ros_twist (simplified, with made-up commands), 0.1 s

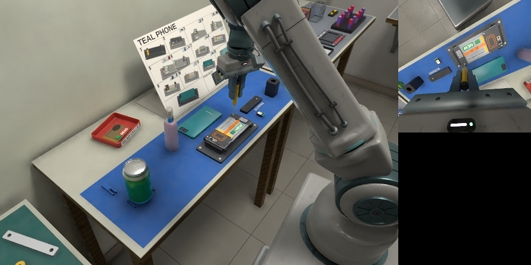R 436 -242 852, 0 1 -100, 47 88 1, 14. Base. Camera 120 431 1359, 41 -62 -67, -84 -55 0

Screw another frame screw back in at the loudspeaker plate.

twist: {linear: {x: 0.000, y: 0.000, z: 0.020}, angular: {x: 0.01, y: -0.01, z: 0.31}}
gripper: {position: 0.000}
cmd_vel: {linear: {x: 0.000, y: 0.000}, angular: {z: 0.00}}
